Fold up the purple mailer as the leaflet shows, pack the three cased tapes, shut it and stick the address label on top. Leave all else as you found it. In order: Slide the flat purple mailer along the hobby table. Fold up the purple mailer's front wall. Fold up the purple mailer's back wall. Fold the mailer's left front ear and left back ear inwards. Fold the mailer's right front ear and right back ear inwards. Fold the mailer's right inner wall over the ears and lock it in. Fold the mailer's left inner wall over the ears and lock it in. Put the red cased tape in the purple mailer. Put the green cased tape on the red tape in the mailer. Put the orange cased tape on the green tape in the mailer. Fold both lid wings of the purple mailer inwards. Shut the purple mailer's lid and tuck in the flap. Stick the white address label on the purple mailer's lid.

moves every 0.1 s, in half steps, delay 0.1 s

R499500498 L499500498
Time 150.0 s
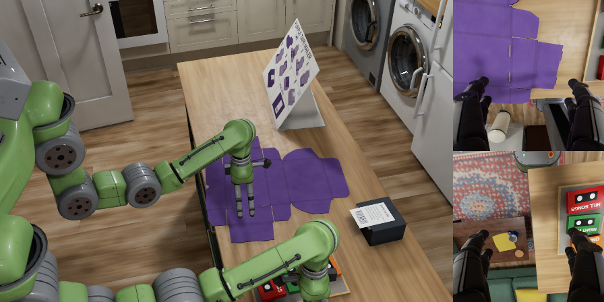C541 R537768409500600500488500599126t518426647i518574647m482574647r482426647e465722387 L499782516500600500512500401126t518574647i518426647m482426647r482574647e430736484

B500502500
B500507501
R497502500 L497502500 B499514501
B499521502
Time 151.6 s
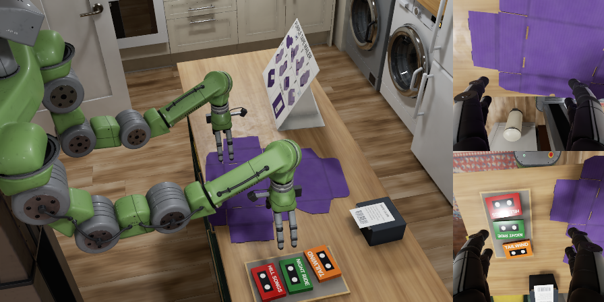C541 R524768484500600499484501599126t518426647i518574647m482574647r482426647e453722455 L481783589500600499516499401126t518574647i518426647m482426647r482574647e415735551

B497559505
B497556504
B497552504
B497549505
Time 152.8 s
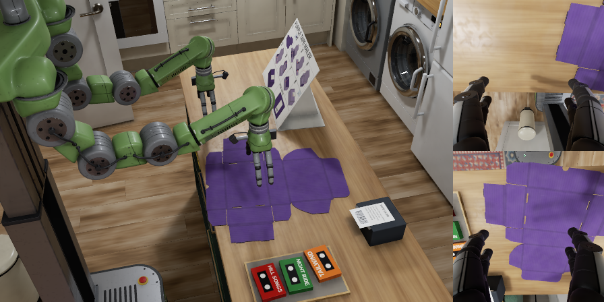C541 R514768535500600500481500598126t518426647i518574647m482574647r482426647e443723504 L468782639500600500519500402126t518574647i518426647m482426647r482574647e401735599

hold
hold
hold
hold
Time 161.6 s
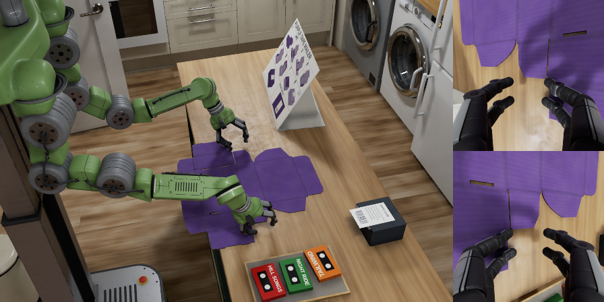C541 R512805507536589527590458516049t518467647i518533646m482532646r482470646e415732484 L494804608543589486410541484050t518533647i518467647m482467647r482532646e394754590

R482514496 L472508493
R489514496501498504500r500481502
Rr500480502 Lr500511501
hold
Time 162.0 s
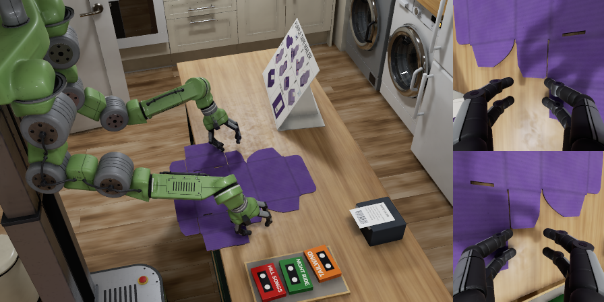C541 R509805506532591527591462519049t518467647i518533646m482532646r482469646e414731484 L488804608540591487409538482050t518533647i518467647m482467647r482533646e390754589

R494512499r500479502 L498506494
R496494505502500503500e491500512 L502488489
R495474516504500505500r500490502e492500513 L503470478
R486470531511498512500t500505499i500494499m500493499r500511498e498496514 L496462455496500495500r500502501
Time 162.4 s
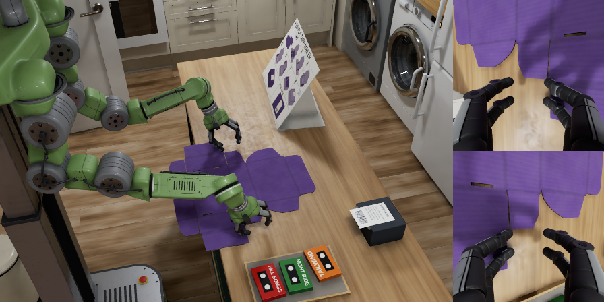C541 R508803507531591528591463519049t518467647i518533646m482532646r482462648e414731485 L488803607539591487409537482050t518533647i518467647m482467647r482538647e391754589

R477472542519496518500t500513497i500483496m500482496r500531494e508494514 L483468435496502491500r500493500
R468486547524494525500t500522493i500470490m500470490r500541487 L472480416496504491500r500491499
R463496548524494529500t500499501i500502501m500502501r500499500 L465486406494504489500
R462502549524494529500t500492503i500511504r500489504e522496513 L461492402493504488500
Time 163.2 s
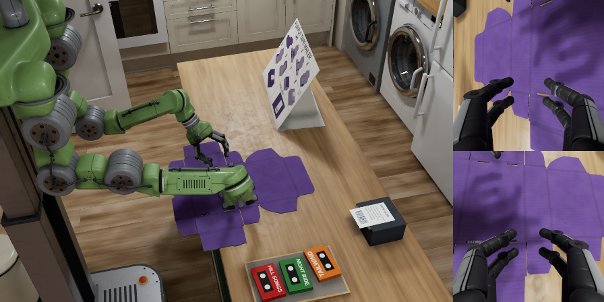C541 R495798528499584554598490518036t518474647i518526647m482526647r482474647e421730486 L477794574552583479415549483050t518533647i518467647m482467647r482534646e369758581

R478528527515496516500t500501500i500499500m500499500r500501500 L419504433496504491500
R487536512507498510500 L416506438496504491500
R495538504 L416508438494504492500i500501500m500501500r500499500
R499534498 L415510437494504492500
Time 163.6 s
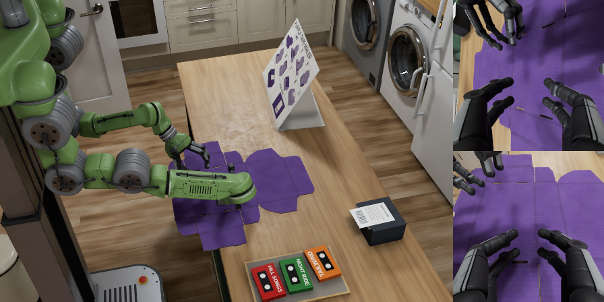C541 R490802535486577563598500521032t518476646i518524646m482524646r482476646e426731487 L460794560558578475418555484049t518532647i518467647m482467647r482533646e349757584

R500526497 L415512437497506492500
R496534495m500503501 L425524444495506494500
R496540495 L444538452496504495500
R498542494m500504501 L470552467
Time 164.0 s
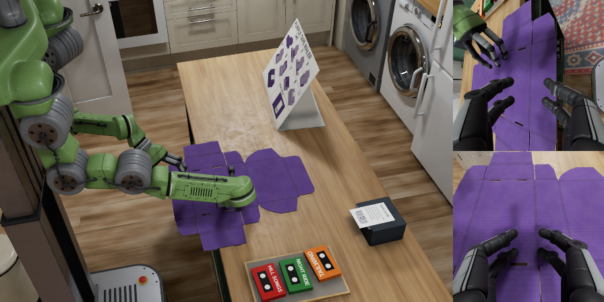C541 R490805536487576563598500520033t518475646i518525647m482523646r482474646e428732487 L442796548562573471422560484048t518532647i518468647m482468647r482532647e336753596

L491560482498502501500
Rm500505502r500502502 L502558489
Rm500506503r500503503 L506550491
Rm500507503 L504532492
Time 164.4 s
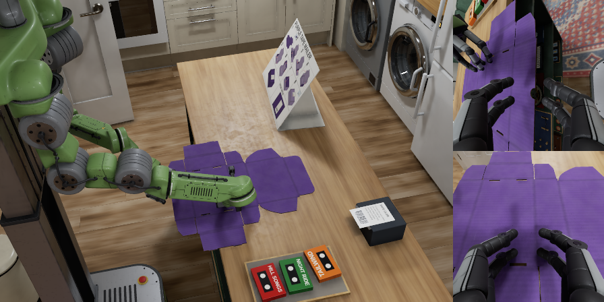C541 R490805536487576563598500520033t518475646i518525647m482522645r482473645e429732487 L437807545563571469423561484048t518532647i518468647m482468647r482532647e336753601

Rm500508503r500504503
Rm500509503r500504503
R496542495r500504503
Rm500509503r500504503
Rm500510503r500504503
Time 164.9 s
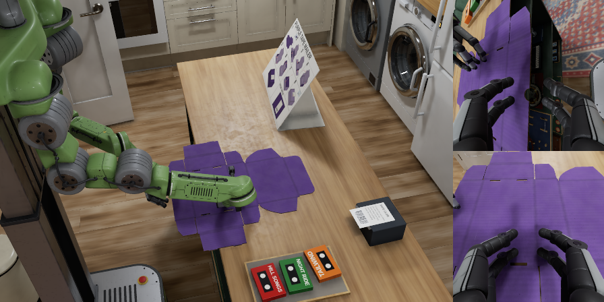C541 R490804535486576563598500521033t518475646i518525647m482523646r482474646e429731487 L437810545563572469422561484048t518532647i518468647m482468647r482532647e336754600

hold
Rm500511503
Rr500504502
Rm500511503 L507506492
Rm500512503 L523510498
L542512503503500500500
Rm500513503 L545502506
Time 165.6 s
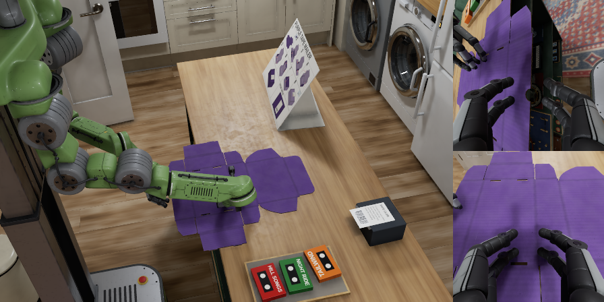C541 R490804535486577563598501521033t518475646i518525647m482523646r482475647e429731487 L439810545563572469422561484048t518532647i518468647m482468647r482532647e336755599

L538488504
Rm500514503 L526474501
L518464497500500503500
L519458496499500506500t500497499
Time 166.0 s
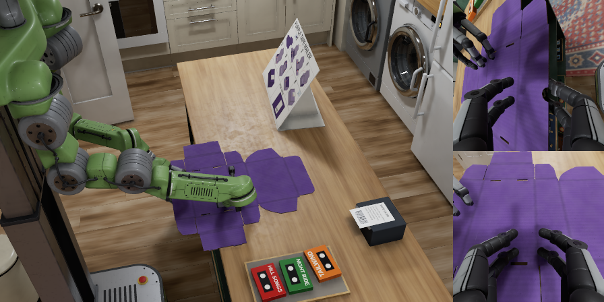C541 R490804535486576563598501520033t518475646i518525647m482523646r482475647e429731487 L445807548563572470423562485051t518535647i518468647m482468647r482532647e338756594

Rm500515503 L526458498499500508500t500495499
L534462499497500512500t500493499
L540466500498500517500
Rm500516503 L547472502497500520500i500508499m500508499r500492499
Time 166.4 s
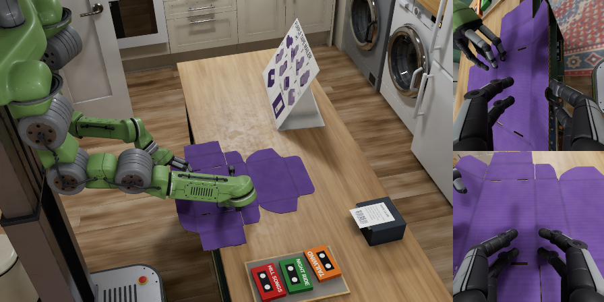C541 R490804535487576563598501520033t518475646i518525647m482523646r482475647e429731487 L450798548558575469419556484052t518536647i518468647m482468647r482533647e345756589

L551476504495500524500t500488497i500517496m500517496r500480495
Rm500516503 L556484505495500526500t500484496i500524493m500524493r500471492
Rm500516503 L560494507495500526500t500492498i500512497m500512497r500481496
L560506507494498529500t500495500i500504500m500504500
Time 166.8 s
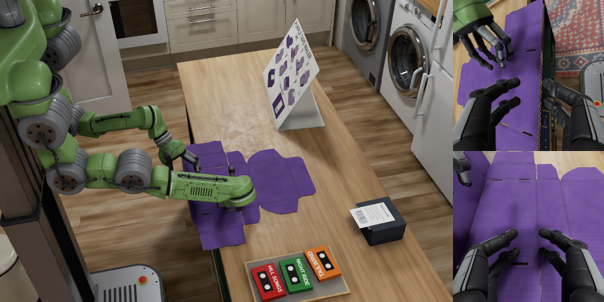C541 R490804535487576563598500520033t518475646i518525647m482526646r482477647e429731487 L458793550545583466411541483020t518523644i518486642m482486642r482524645e361756582

Rr500501502 L558518507496498531500t500509502i500481505m500481505r500509502
L555524506496500528500t500510502i500480504m500480504r500512502
L550528507495500524500r500513502
Rr500500502 L541532504497500520500r500508501
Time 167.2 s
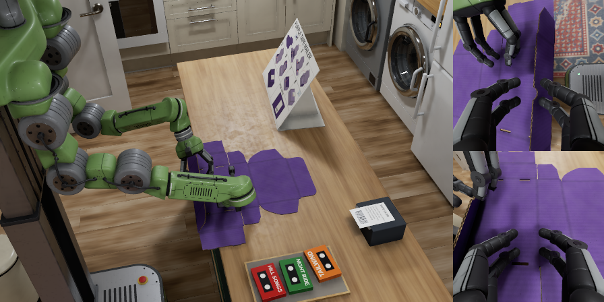C541 R490804535487576563598500519033t518475646i518525647m482526646r482477647e429732487 L468795552528588462404522481042t518530646i518472646m482472646r482533647e379753580

L532532503498500514500t500501500i500500501m500500501
Rr500499502 L517524500t500494499i500510499m500510499r500489499
Rm500513503 L500514497502500499500t500493499i500511498m500511498r500485499
L485506494504500492500
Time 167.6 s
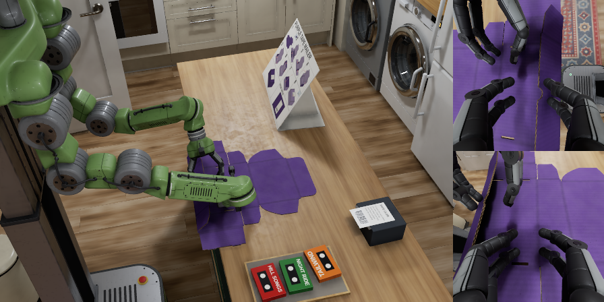C541 R490804535487576563598500519033t518475646i518525647m482526646r482477647e429732487 L471798552521590461403514480040t518529646i518473646m482473646r482540647e384753579

Rr500498501 L477498492503500488500
L471496492503500488500i500501500m500501500
L467500490503500488500r500493499
Rr500498502 L469506488503500488500t500496500i500504500m500504500r500491499
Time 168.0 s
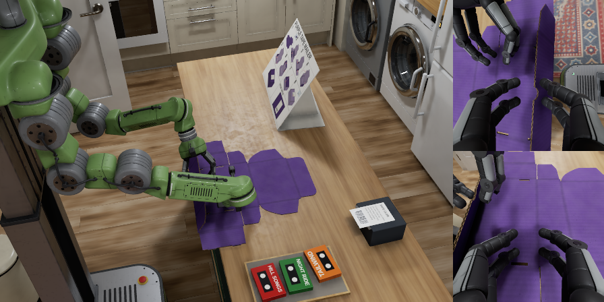C541 R490804536488576563598500519033t518475646i518525647m482525646r482475646e429732487 L465796552527589463404521481030t518525646i518479645m482479645r482531646e375754580

L472512489503500488500t500495500r500492499
L474520489502500489500i500505499m500505499
L477524490503502490500t500496499i500505499m500505499r500494499
L483526490503502490500t500495499i500506499m500506499r500493499
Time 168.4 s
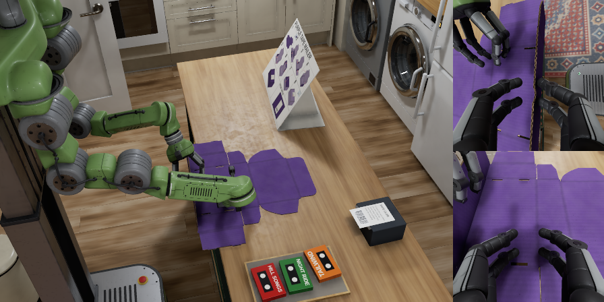C541 R490805536488576563598500519033t518475646i518525647m482525646r482475646e428732487 L457797550537586464407532481021t518521645i518483644m482483644r482522645e360756582

L487526492503500490500t500494499i500507499m500507499r500492499
Rr500498503 L494518495t500494499i500507498m500507498r500492498
Lt500494499i500508498m500508498r500492498
Rm500515504 L508506497500500500500t500493498i500508497m500508497r500492497
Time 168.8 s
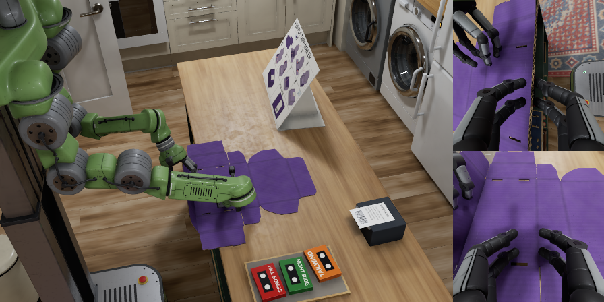C541 R490805536488576563598500519033t518475646i518525647m482525646r482475646e428732487 L453800549542584466409538482009t518515644i518490643m482490643r482515644e355756584

Lt500493498i500508498m500508498r500491497
Lt500493498i500508498m500508498r500490497
Rr500497503 Lt500492497i500509497m500508497r500489496
L507510500501502502500t500491497i500510496m500509496r500488495
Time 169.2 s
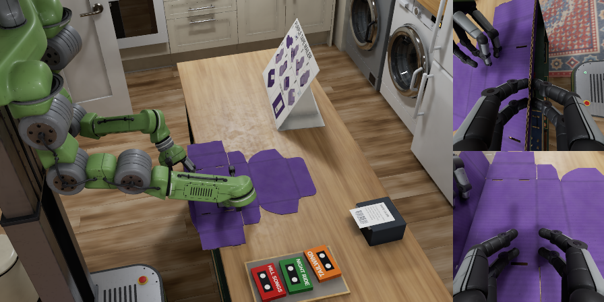C541 R490804535488576563598500519033t518475646i518525647m482525647r482476646e428732487 L453800549542584465409538482000t518511644i518496643m482496642r482511644e355756584

L504514502501506502500t500490496i500511494m500511495r500487494
L502516503501506502500i500513494m500512494r500486494
R495542496t500498500i500502500m500517503r500494502 Lt500490495i500514492m500513493r500485493
R495524496t500492500i500508500m500524502r500487502e484512512 L505516504t500489495i500515492m500514493r500484493
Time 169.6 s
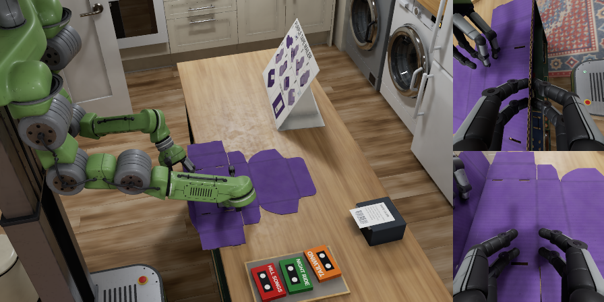C541 R490804535488576563598500519034t518475646i518525647m482525647r482476647e428732487 L453801549541584464409538485000t519510644i518496642m482496642r482511643e354756584

R496500495500498503500t500498500i500502500m500519502r500492502e476510511 Lt500488494i500516491m500515492r500483492
R503468490500510510500t500495500i500505500m500523501r500485502e473504508 Lt500487494i500517491m500516492r500482492
R511438484500524517500t500499500i500502500m500514500r500495500e475494504 Lt500486493i500518490m500517490r500482491
R510432477500536523500t500493500i500507499m500502498r500495498e480488500 L499506498500500500500t500485492m500518489r500481490
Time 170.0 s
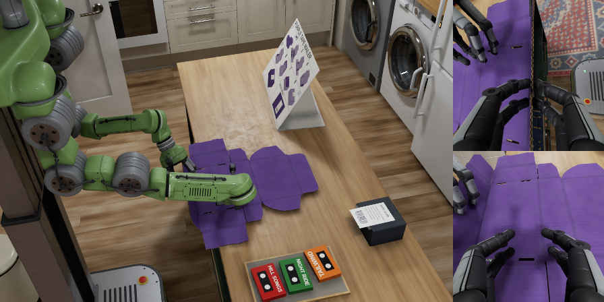C541 R491797534488576564599507511045t518469647i518531647m482547648r482464649e424733486 L454802550540584464409538485000t519510644i518497642m482496642r482510643e354756584

R507438472499542528500i500506500m500492499r500499498e483488500 L495502496t500484492i500519489m500519489r500479489
R507444472500542530500t500490500i500510500m500495499r500494499 L493496498496500498500
R511448472500544530500t500496500i500504500m500494499r500498499 L494492499493500498500t500482491i500520488m500521488r500478488
R517456470501544532500t500493500i500508500m500502499r500493500e497480502 L500488500492500496500t500481490i500521487m500522487r500476487
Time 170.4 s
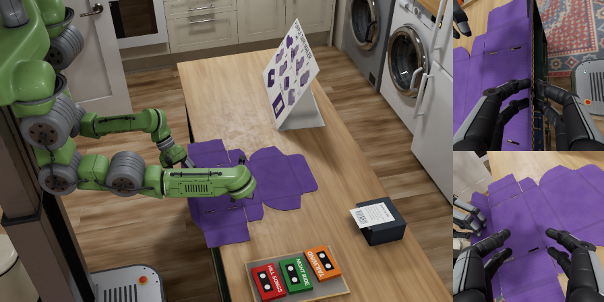C541 R493784528493575566594527479062t518461647i518539647m482541647r482461647e422729483 L453800551542583462409539484000t518510645i518497642m482497642r482510643e352756584

R524466469502542533500t500498500i500503500m500501500r500498500e506488501 L501486502492500496500t500481489i500522485m500523486r500475486
R530482467502540533500t500493500i500508500m500507500r500493500e517492500 L498486501492500496500t500480488i500524484m500524485r500474485
R537494462504540535500t500498500i500502500m500502500r500498500e523496498 L498484501492498493500e483496490
R541504462505540536500t500493500i500506500m500506500r500493500 L497484500492498493500t500479488i500525483m500526484r500472484e477500490
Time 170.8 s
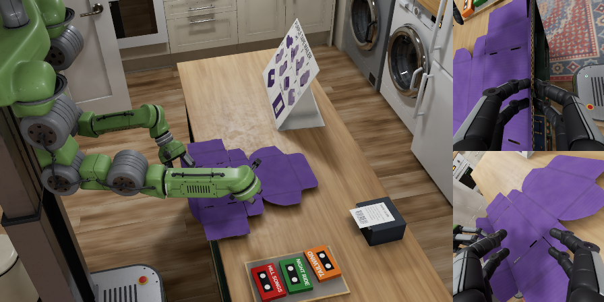C541 R500779522496572570573550453074t518455647i518545647m482545647r482456647e427727480 L453796552545579458411541482000t518510644i518497642m482497642r482510643e350756583

R544510462506540535500t500498500i500502500m500502500r500497500 L496484501491500494500t500478487i500526481m500526482r500472482
R542520463507538532500t500493500i500507500m500507500r500493500 L497484500491500494500i500527481m500527482r500471482
R540528467506536531500t500498500i500502500m500502500r500498500 L497486500492500496500t500477486i500528480m500528481r500470481
R528552481505528524500t500493500i500507500m500507500r500493500 L499494498t500476485i500529479m500529480r500469480
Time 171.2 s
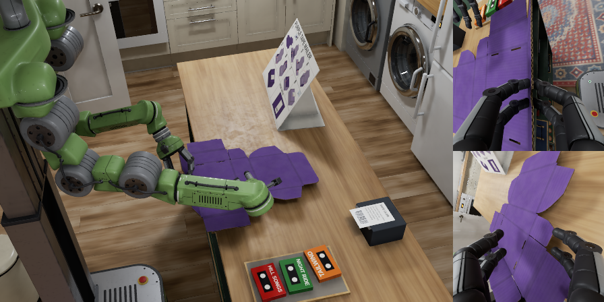C541 R508781515498568574546566441083t518450647i518549647m482549647r482451647e434725477 L453793552548575453412543479000t518510644i518497642m482497641r482509643e348756583

R516574501506516515500t500499500i500502500m500502500r500498500 L500500497499500498500
R502570526505508506500t500494500i500507500m500507500r500493500
R493550548501502502500t500499500i500501500m500501500r500499500
R484528562500496500500t500494500i500506500m500506500r500494500
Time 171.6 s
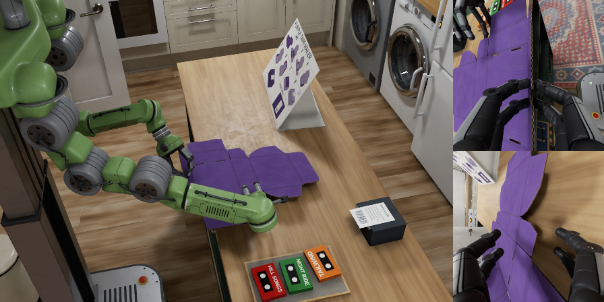C541 R510794520498564577531573439094t518445647i518555647m482555647r482445647e440729477 L453792553548574453413544479000t518509644i518497642m482497641r482509643e347755583

R482510569t500499500i500501500m500501500r500499500
R483504573500496497500t500494500i500507500m500507500r500494500
R483504570502494499500t500499500i500502500m500502500r500499500 L498502494
R486502561500494500500t500494500i500507500m500507500r500493500 Li500530478m500529479r500468480
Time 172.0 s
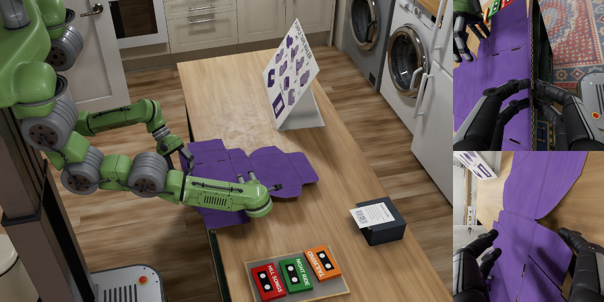C541 R506795534496564576534573440102t518441647i518559647m482559647r482442647e437730482 L453792553548574453413544479000t518509644i518497642m482497641r482510643e347755583

R490502550500496500500t500492499i500508499m500508499r500492499
R491506532t500493500i500507500m500508500 Lm500526482r500466478
Ri500504500m500504500 Lm500524483r500465479
R492508503 L507498490498502497500
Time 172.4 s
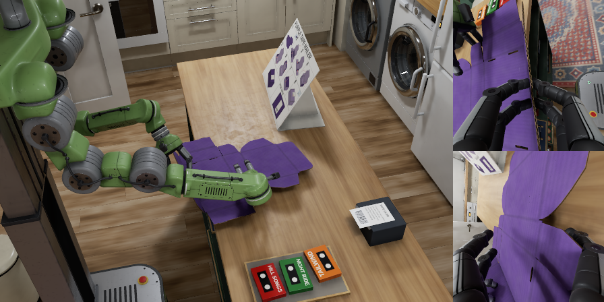C541 R505794543493565576536573442121t518433647i518571646m482572645r482434646e437730487 L452793553548575453412542478000t518509644i518497642m482501640r482513643e346755583

Rm500497501r500499500 Li500531477m500523484
Ri500497501m500496502
R494508502504504502500t500502500i500498501r500502500
R495506496511506504500t500507501i500487504m500486504r500511502e490512507
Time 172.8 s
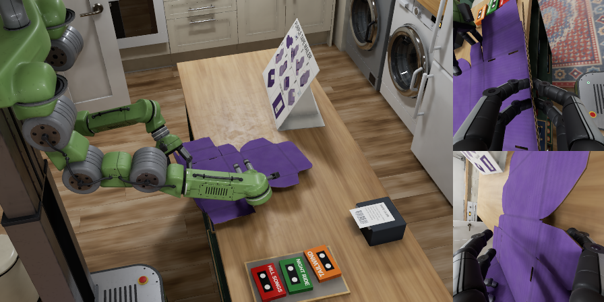C541 R505794543493564577537573442121t518434647i518571646m482572645r482433646e438730487 L452793553547575453412542478000t518509644i518497642m482501640r482513643e346755583

R497506490522508509500e496524501 Lm500522485e499502488
R499506486527508510500r500508502
R499504486528508511500r500504501
R499504486528506511500i500496501 Lt500476485r500463478
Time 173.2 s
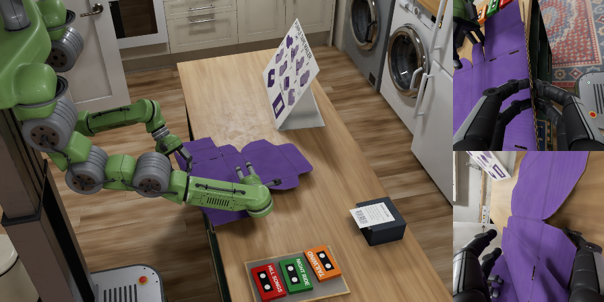C541 R506793540492550586531584455104t518440648i518561649m482562648r482444648e441732483 L452793553547575453412542478000t518509644i518497642m482501640r482513643e346755583

R500504487530506510500 L506498491
R503504488530508510500
R504506485527508510500
R503506490518506507500
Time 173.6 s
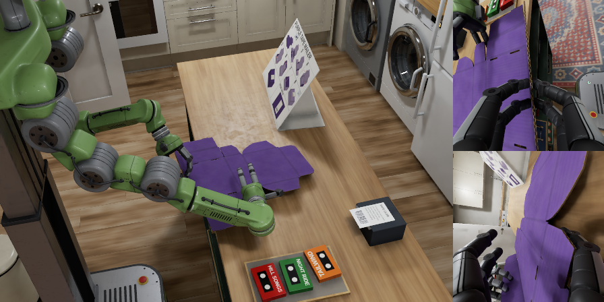C541 R506792538492531595524593472102t518440648i518558649m482561648r482444649e447733479 L452792553548574453412542478000t518509644i518497642m482500640r482512643e347755583

R502508496
hold
Rt500501500i500498500m500496501r500502500
Rt500502500i500497500m500494501r500503500
Rt500503501i500495501m500492502r500505501
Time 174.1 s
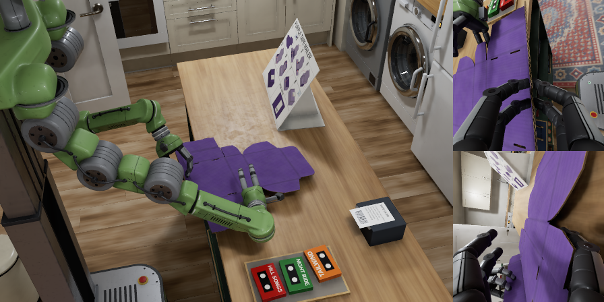C541 R506791537492528596523594474100t518441648i518557649m482560648r482446649e448733479 L452792553548574453412543478000t518509644i518497642m482500640r482512643e347755583

Rt500503501i500494501m500492502r500505501
R502508499t500504501i500494501m500491502r500506501
Rt500504500i500494500m500491501r500506500 L504500492498504497500
R501506502t500501500i500498500m500495501r500502500e476516518 L504500492498506497500
